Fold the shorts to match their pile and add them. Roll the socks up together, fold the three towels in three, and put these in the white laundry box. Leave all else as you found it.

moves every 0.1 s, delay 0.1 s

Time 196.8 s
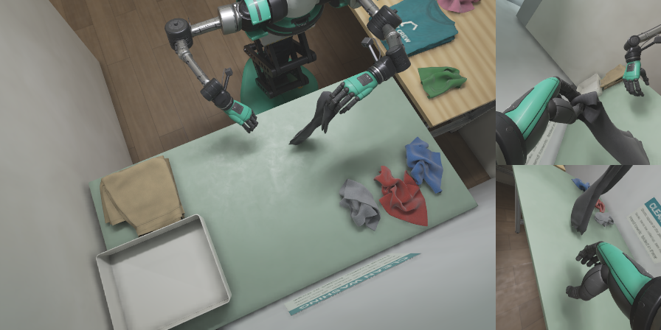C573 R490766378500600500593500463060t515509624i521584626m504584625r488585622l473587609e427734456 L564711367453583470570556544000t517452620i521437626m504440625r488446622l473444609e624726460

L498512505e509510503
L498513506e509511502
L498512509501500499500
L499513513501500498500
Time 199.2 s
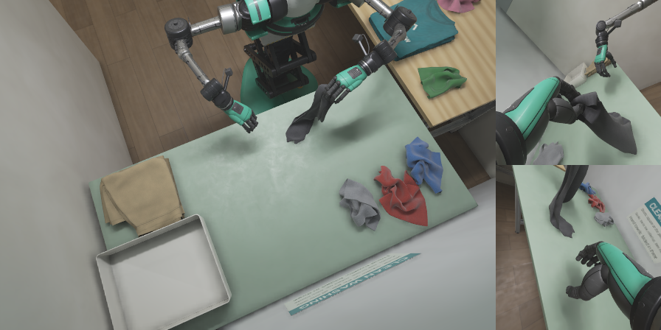C573 R490766378500600500593500463060t515509624i521584626m504584625r488585622l473587609e427734457 L570738391461589475574546548000t517452620i521437626m504440625r488446622l473444609e649743476

L515518509501499498500
L516518509502499498500
L517518509
L518518509501499498500e512506516
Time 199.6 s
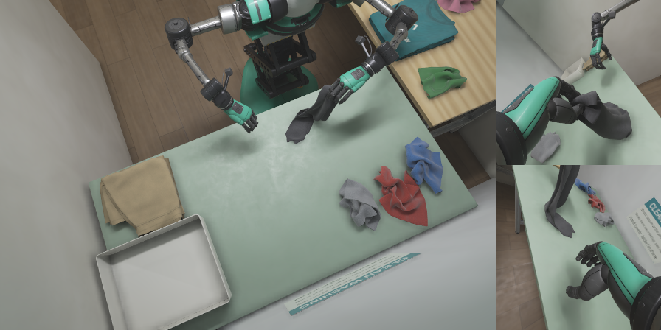C573 R490766378500600500593500463060t515509624i521584626m504584625r488585622l473587609e427734457 L576746394464590476575544550000t517452620i521437626m504440625r488446622l473444609e653747482

L518519509501499498500e511505516
L517518509501499498500e510505516
L517517509
L518517509502500498500
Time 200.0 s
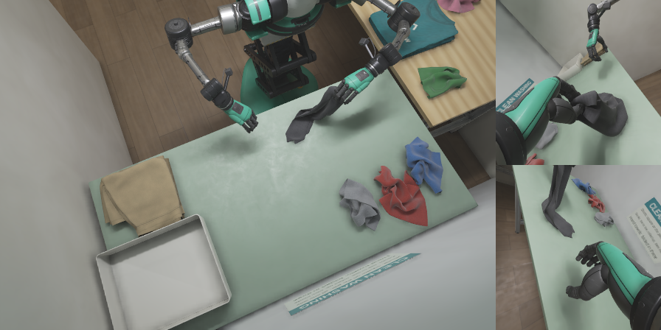C573 R490766378500600500593500463060t515509624i521584626m504584625r488585622l473587609e427734457 L584753398466591476575542552000t517452620i521437626m504440625r488446622l473444609e657750489

L518517508502499498500
L518516507
L518515506501499499500
L520515506
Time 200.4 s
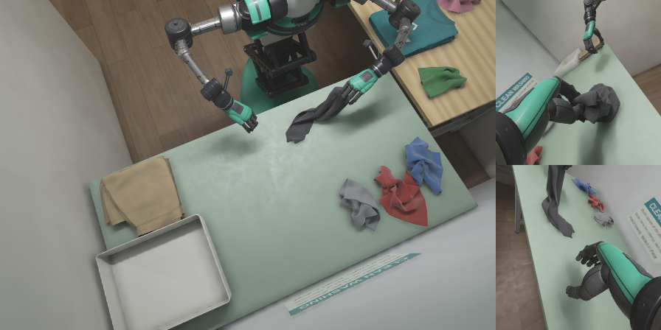C573 R490766378500600500593500463060t515509624i521584626m504584625r488585622l473587609e427734457 L591761401468592477575539553000t517452620i521437626m504440625r488446622l473444609e660753495

L521515505501499499500
L522515504
L522514504501499499500
L522513504
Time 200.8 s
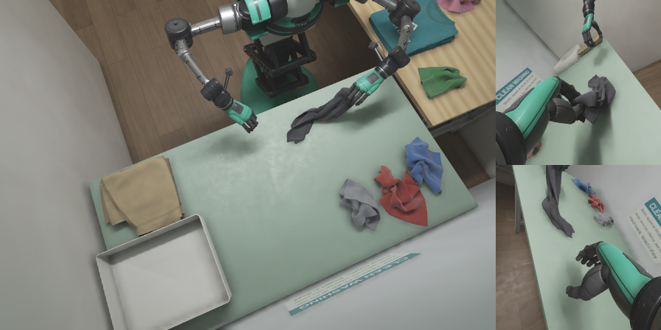C573 R490766378500600500593500463060t515509624i521584626m504584625r488585622l473587609e427734457 L600767404469593478575538555000t517452620i521437626m504440625r488446622l473444609e662755501

L523513503501499499500e504500512
L522514502e504500511
L522514502500499499500
L521514502501499499500
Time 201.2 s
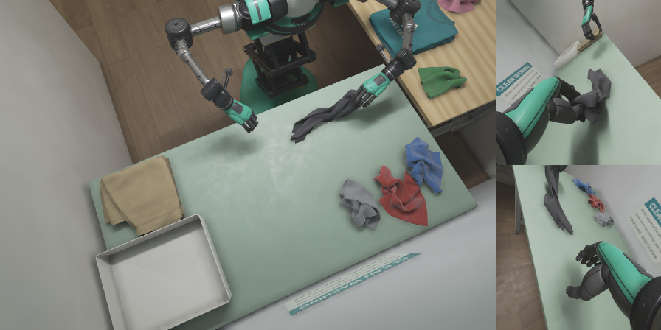C573 R490766378500600500593500463060t515509624i521584626m504584625r488585622l473587609e427734457 L609772405471593478574537556000t517452620i521437626m504440625r488446622l473444609e664756505

L521513502501499499500
L519513502
L517514502500499499500
L515513502
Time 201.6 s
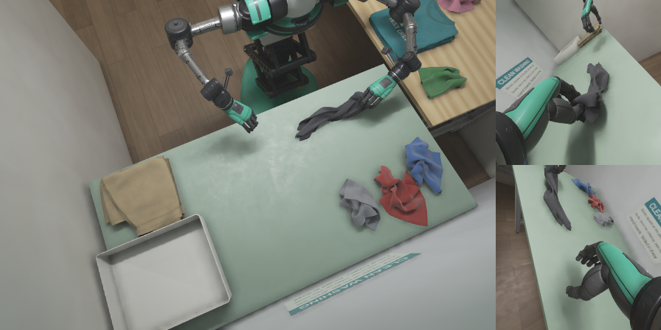C573 R490766378500600500593500463060t515509624i521584626m504584625r488585622l473587609e427734456 L618778406472594479574535557000t517452620i521437626m504440625r488446622l473444609e664757509

L514514503501499499500
L512514503
L511514503
L509514502
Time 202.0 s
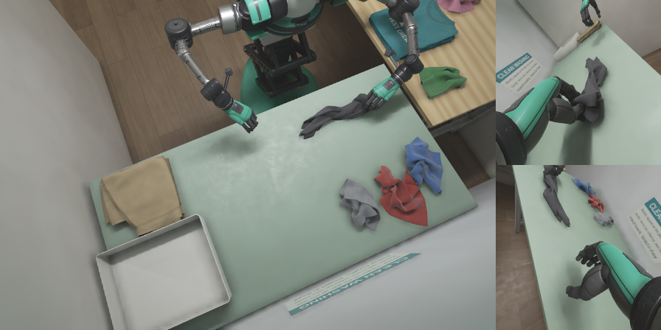C573 R490766378500600500593500463060t515509624i521584626m504584625r488585622l473587609e427734456 L623784407473594479574534558000t517452620i521437626m504440625r488446622l473444609e665759511

L508513502
L504508501
L502503501
hold
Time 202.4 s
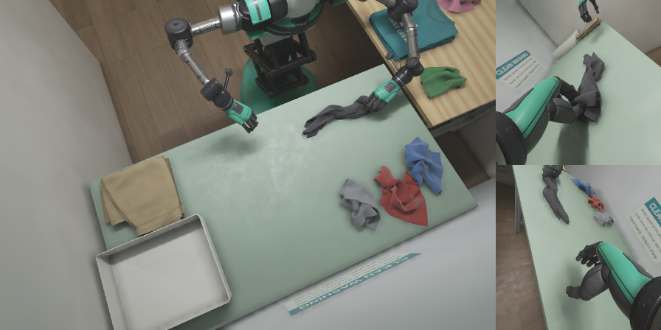C573 R490766378500600500593500463060t515509624i521584626m504584625r488585622l473587609e427734456 L627789408473594479574534558000t517452620i521437626m504440625r488446622l473444609e664760512

hold
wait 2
L498491500
L496482500
L495477499e502490498
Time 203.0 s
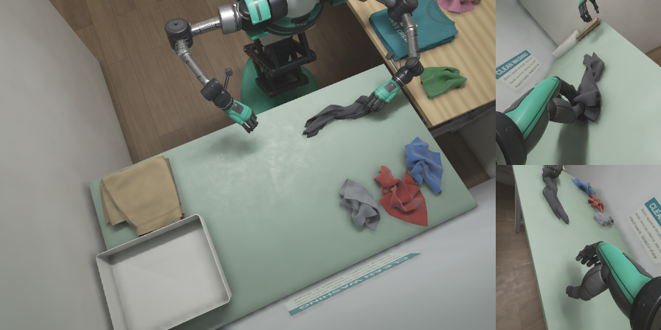C573 R490766378500600500593500463060t515509624i521584626m504584625r488585622l473587609e427734456 L626789408473594479574534558000t517452620i521437626m504440625r488446622l473444609e664760512

L494478499
L493477499
L492478500
L491478500499499501500
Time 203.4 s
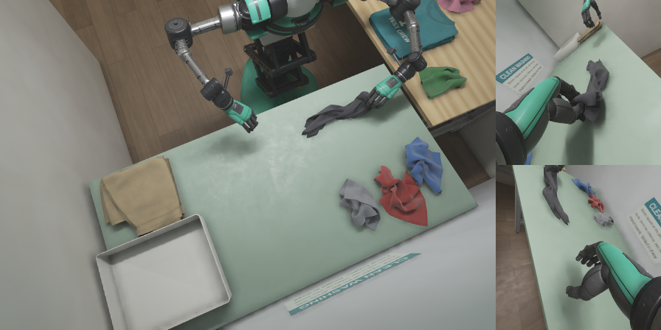C573 R490766378500600500593500463060t515509624i521584626m504584625r488585622l473587609e427734457 L624779407473594479574534558000t517452620i521437626m504440625r488446622l473444609e665756511

L490478499499498501500
L489478499499498501500
L487477500499498501500
L485477500499498501500
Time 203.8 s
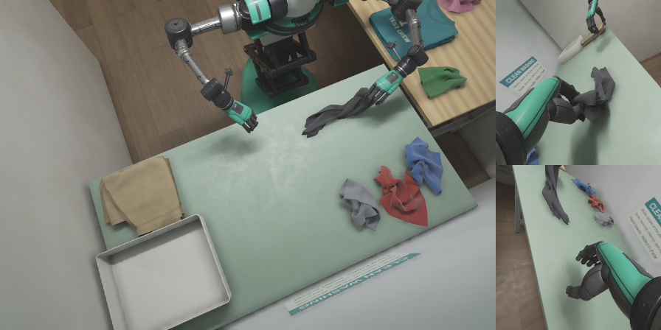C573 R490766378500600500593500463060t515509624i521584626m504584625r488585622l473587609e427734457 L621772407473594478573535559000t517452620i521437626m504440625r488446622l473444609e665754510

L485478499498497501500
L484477499498497502500e501491496
L483477500
L482477500499498501500
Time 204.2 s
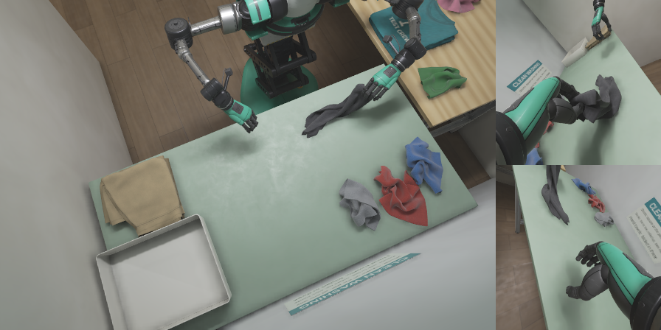C573 R490766378500600500593500463060t515509624i521584626m504584625r488585622l473587609e427734457 L614761406472593475570538561000t517452620i521437626m504440625r488446622l473444609e666752508

L481478499499498501500
L481478499499497502500
L481478500499497502500
L481479500498498501500
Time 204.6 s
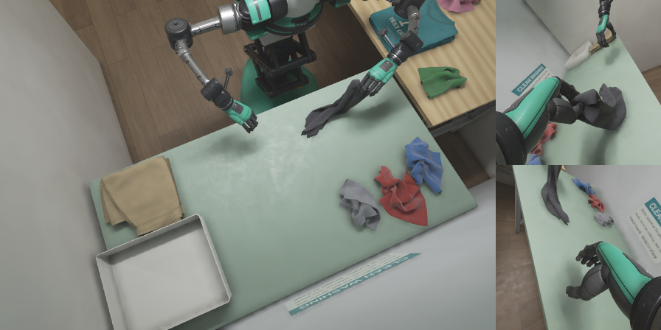C573 R490766378500600500593500463060t515509624i521584626m504584625r488585622l473587609e427734457 L606752406471592473567540563000t517452620i521437626m504440625r488446622l473444609e665748505

L481479500498498501500
L482479499499498501500
L483479499499498501500
L484479499499497502500e498488492
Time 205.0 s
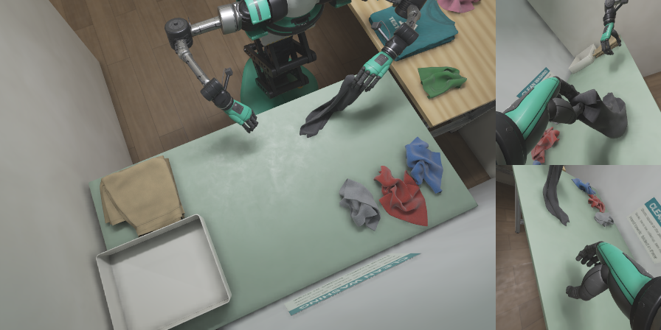C573 R490766378500600500593500463060t515509624i521584626m504584625r488585622l473587609e427734457 L598743405471591470564542564000t517452620i521437626m504440625r488446622l473444609e664746501

L484479499499497502500
L485480500499497501500
L486481500499496500500
L486481499499496500500
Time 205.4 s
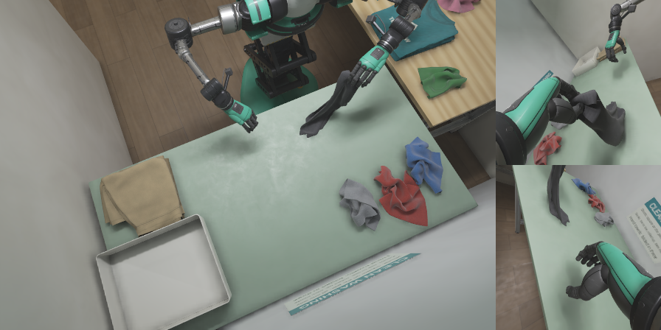C573 R490766378500600500593500463060t515509624i521584626m504584625r488585622l473587609e427734457 L592735405470590468561544566000t517452620i521437626m504440625r488446622l473444609e663741497

L486480499499496501500
L486481499499496501500
L486481500499496501500
L487481500499496500500
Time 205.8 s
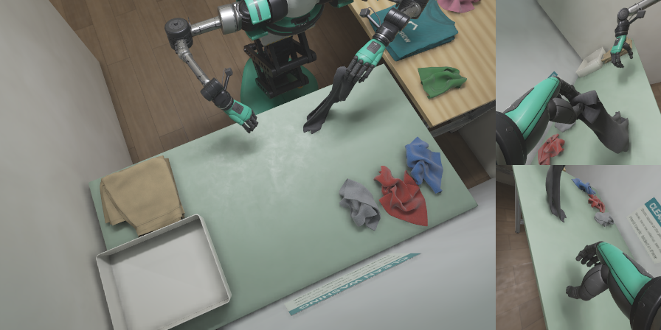C573 R490766378500600500593500463060t515509624i521584626m504584625r488585622l473587609e427734456 L586727404472590466557545569000t517452620i521437626m504440625r488446622l473444609e661736493

L487481500499495500500
L487482499499495500500
L486482499499496501500
L487482499499496501500e493484492
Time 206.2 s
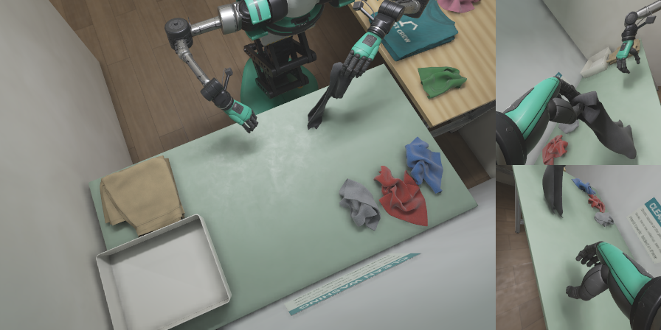C573 R490766378500600500593500463060t515509624i521584626m504584625r488585622l473587609e427734457 L581720404474589463552545572000t517452620i521437626m504439625r488446622l473444609e659731490

L488482499499496501500
L488482500499496500500
L487482500500496500500
L487482500499495500500
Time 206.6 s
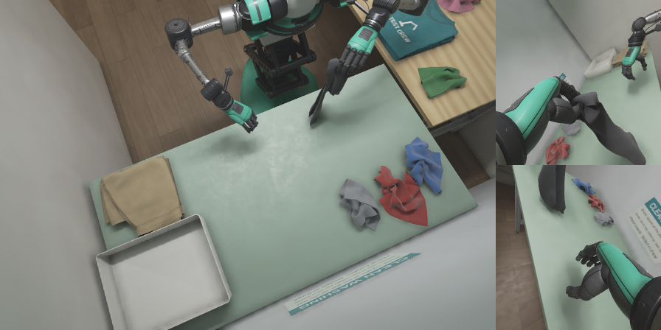C573 R490766378500600500593500463060t515509624i521584626m504584625r488585622l473587609e427734456 L576712403475589461548547574000t517452620i521437626m504439625r488446622l473444609e656725486

L488483499499495501500
L489484499499496501500
L489484499499496501500
L489483499499496500500
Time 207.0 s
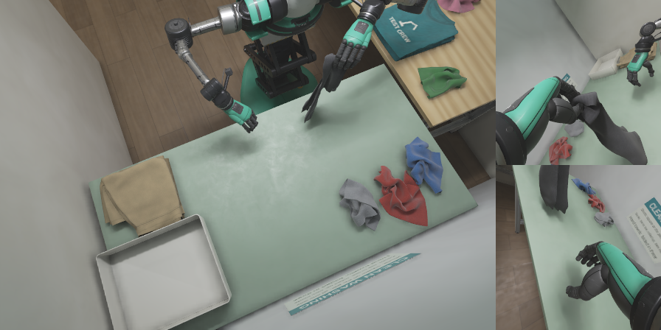C573 R490766378500600500593500463060t515509624i521584626m504584625r488585622l473587609e427734456 L571706403477588459543547577000t517452620i521437626m504439625r488446622l473444609e652720483

L489484500499496500500
L493490500
hold
hold
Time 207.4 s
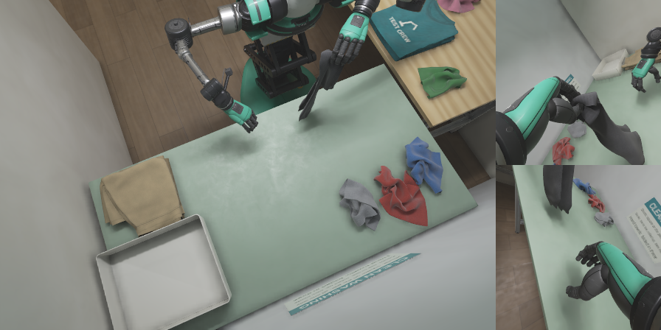C573 R490766378500600500593500463060t515509624i521584626m504584625r488585622l473587609e427734456 L567700402479588457539548579000t517452620i521437626m504439625r488446622l473444609e648715480

hold
hold
hold
hold
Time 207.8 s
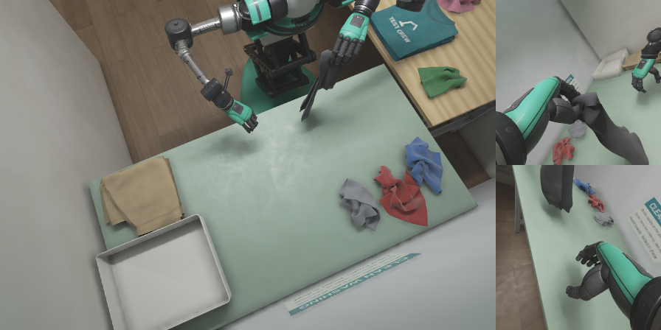C573 R490766378500600500593500463060t515509624i521584626m504584625r488585622l473587609e427734456 L567700402479588457539548579000t517452620i521437626m504439625r488446622l473444609e648715480

hold
hold
hold
hold
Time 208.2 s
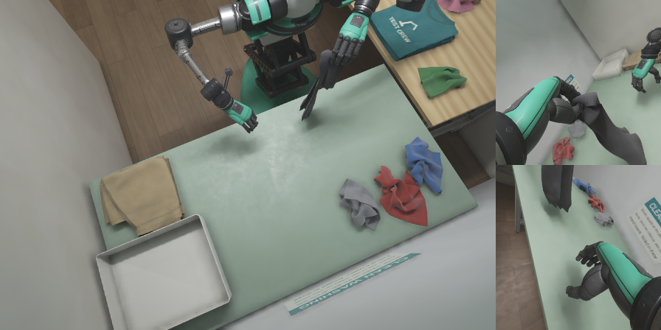C573 R490766378500600500593500463060t515509624i521584626m504584625r488585622l473587609e427734456 L567700402479588457539548578000t517452620i521437626m504439625r488446622l473444609e648715480

hold
hold
hold
hold
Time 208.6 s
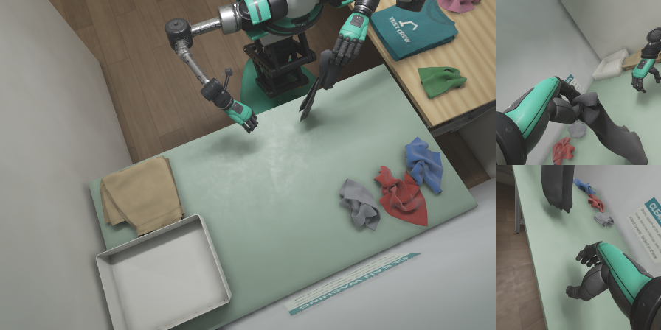C573 R490766378500600500593500463060t515509624i521584626m504584625r488585622l473587609e427734456 L567700402479588457539548578000t517452620i521437626m504439625r488446622l473444609e648715480

hold
hold
hold
hold
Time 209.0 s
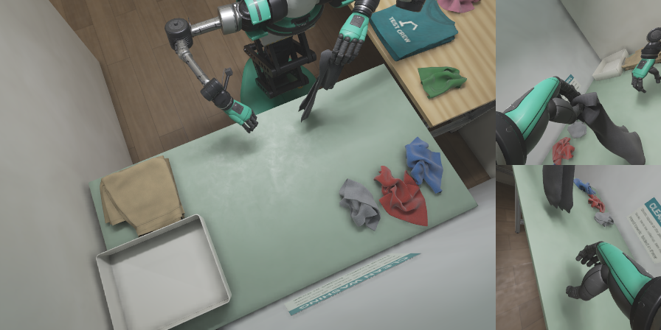C573 R490766378500600500593500463060t515509624i521584626m504584625r488585622l473587609e427734456 L567700402479588457539548578000t517452620i521437626m504439625r488446622l473444609e648715480

hold
hold
hold
hold
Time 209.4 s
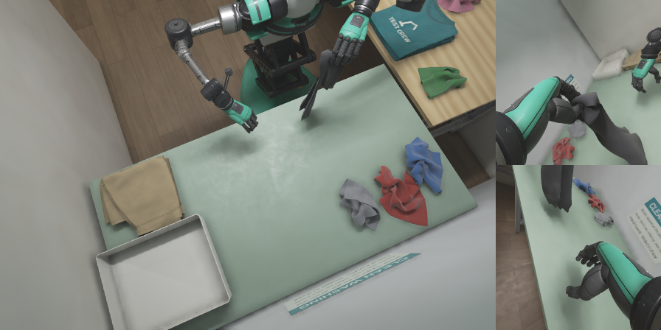C573 R490766378500600500593500463060t515509624i521584626m504584625r488585622l473587609e427734456 L567700402479588457539548578000t517452620i521437626m504439625r488446622l473444609e648715480

hold
hold
hold
hold
hold
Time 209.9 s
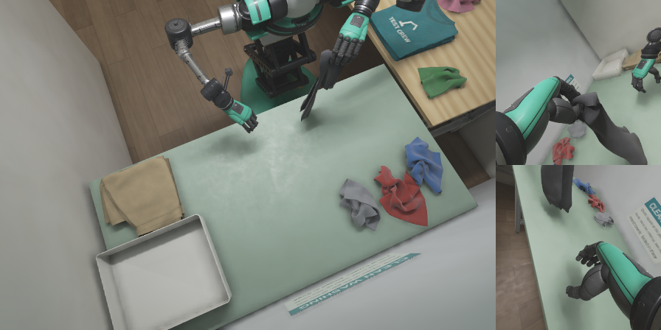C573 R490766378500600500593500463060t515509624i521584626m504584625r488585622l473587609e427734456 L567700402479588457539548578000t517452620i521437626m504439625r488446622l473444609e648715480

hold
hold
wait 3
L499499501
L491500505
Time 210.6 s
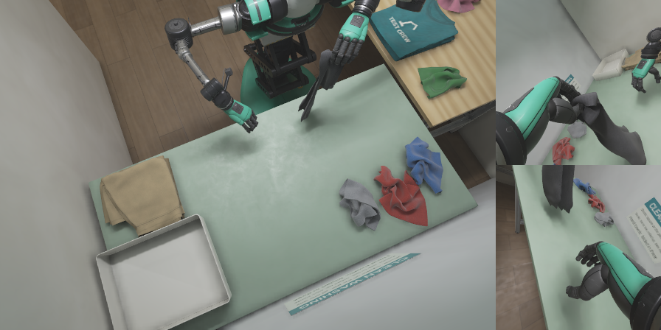C573 R490766378500600500593500463060t515509624i521584626m504584625r488585622l473587609e427734456 L567700402479588457539548578000t517452620i521437626m504439625r488446622l473444609e648715480

L483502509
L479504510e493492497
L480504509
L482504508
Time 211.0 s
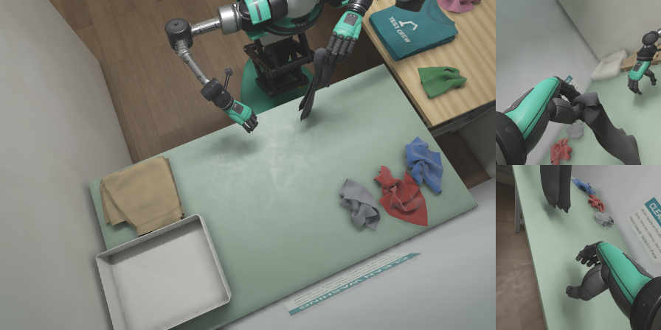C573 R490766378500600500593500463060t515509624i521584626m504584625r488585622l473587609e427734456 L561701405479588457539548579000t517452620i521437626m504439625r488446622l473444609e647713479

R500500500 L484505507
L485506507
L487506506
L489506505
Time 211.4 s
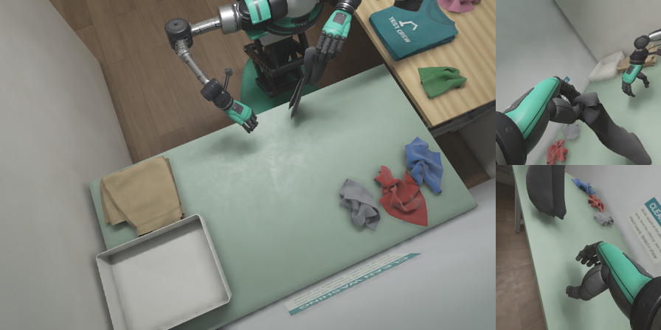C573 R490766378500600500593500463060t515509624i521584626m504584625r488585622l473587609e427734456 L554703408479588457539548579000t517452620i521437626m504439625r488446622l473444609e644712478

L490506504
L492507503
L494507502
L496507502
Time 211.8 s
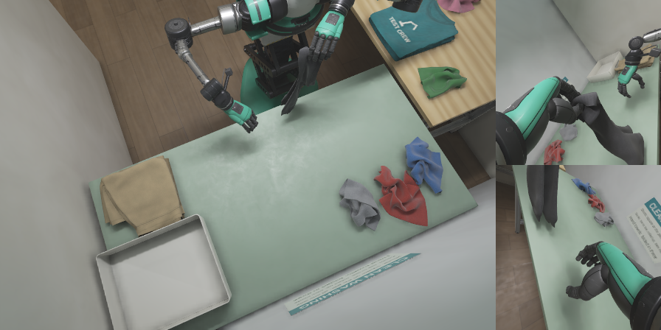C573 R490766378500600500593500463060t515509624i521584626m504584625r488585622l473587609e427734456 L550706409479588456539548579000t517452620i521437626m504439625r488446622l473444609e643712476

L498507501
L500508500
L502509499
L503510498
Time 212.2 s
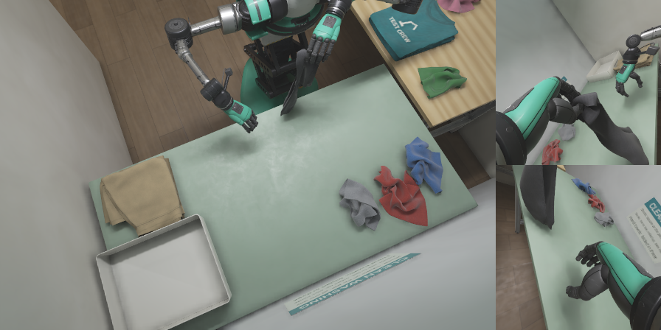C573 R490766378500600500593500463060t515509624i521584626m504584625r488585622l473587609e427734456 L549708410479588457539548578000t517452620i521437626m504439625r488446622l473444609e643713476

L505511496
L506511495
L507512494e507506504
L508512494
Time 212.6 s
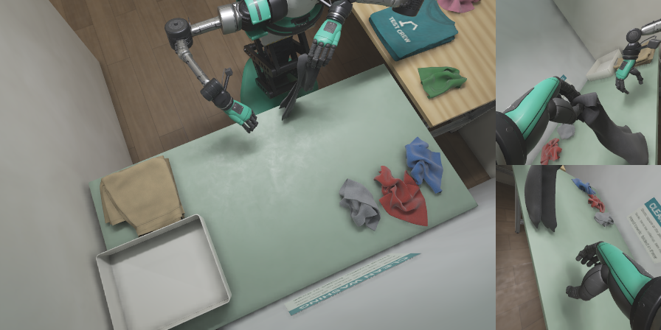C573 R490766378500600500593500463060t515509624i521584626m504584625r488585622l473587609e427734456 L550713408479588457539548579000t517452620i521437626m504439625r488446622l473444609e645716476

L508512494
L508512494501498500500
L508512493501497500500
L508512493501496500500
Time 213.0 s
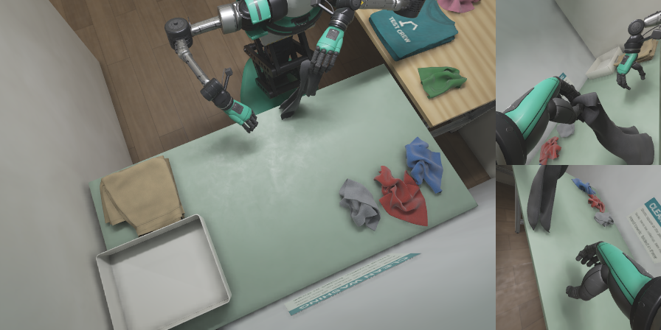C573 R490766378500600500593500463060t515509624i521584626m504584625r488585622l473587609e427734457 L553718406479588457539548579000t517452620i521437626m504439625r488446622l473444609e647719478

L509512493500496500500
L510512492500496500500
L510513491501496500500
L510513491501496500500
